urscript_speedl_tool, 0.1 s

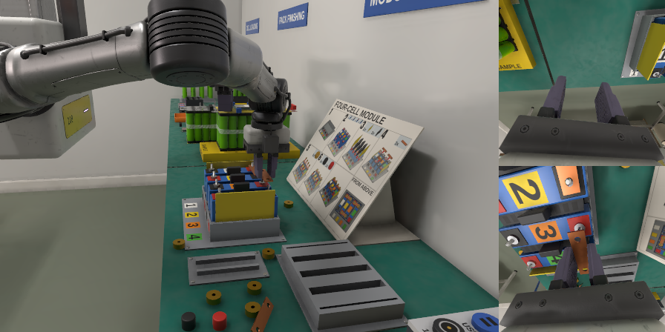R 41 269 773, -1 100 1, 98 1 20, 19. L -70 174 1105, 0 100 0, -6 0 -100, 46. Base. Camera 1164, 1 32 95, 100 -2 0

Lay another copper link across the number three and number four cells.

speedl(in_tool([-0.005, 0.005, 0.023, 0.00, 0.00, 0.00]), a=5) # right
rq_move(228) # right
speedl(in_tool([0.000, 0.000, 0.000, 0.00, 0.00, 0.00]), a=5) # left
rq_move(130) # left
set_base([0.000, 0.000, 0.00])
